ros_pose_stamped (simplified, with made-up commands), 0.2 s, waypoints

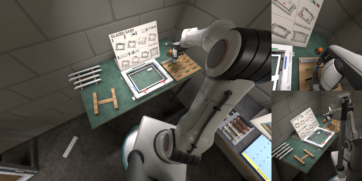R 698 80 95, -8 -9 -99, 98 16 -10, 18, tips 24 40 155, 24 95 156, 9 64 89, -14 61 80, -31 59 72. Base. Camera 4 177 698, 46 15 -87, 32 -95 0
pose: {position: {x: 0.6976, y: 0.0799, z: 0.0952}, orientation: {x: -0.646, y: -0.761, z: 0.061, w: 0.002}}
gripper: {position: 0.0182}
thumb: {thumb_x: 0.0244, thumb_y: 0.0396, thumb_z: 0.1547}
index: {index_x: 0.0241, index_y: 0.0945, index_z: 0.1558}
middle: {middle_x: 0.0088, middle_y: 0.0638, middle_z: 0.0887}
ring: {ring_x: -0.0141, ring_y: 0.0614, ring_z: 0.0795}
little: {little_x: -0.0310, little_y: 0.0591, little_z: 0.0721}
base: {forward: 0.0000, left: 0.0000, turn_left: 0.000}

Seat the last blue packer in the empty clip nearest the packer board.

pose: {position: {x: 0.6570, y: 0.1594, z: 0.0949}, orientation: {x: -0.478, y: -0.877, z: 0.028, w: -0.035}}
gripper: {position: 0.0024}
thumb: {thumb_x: 0.0241, thumb_y: 0.0456, thumb_z: 0.1524}
index: {index_x: 0.0250, index_y: 0.0888, index_z: 0.1538}
middle: {middle_x: 0.0088, middle_y: 0.0629, middle_z: 0.0893}
ring: {ring_x: -0.0143, ring_y: 0.0617, ring_z: 0.0792}
little: {little_x: -0.0300, little_y: 0.0585, little_z: 0.0731}
base: {forward: -0.0002, left: 0.0000, turn_left: 0.000}
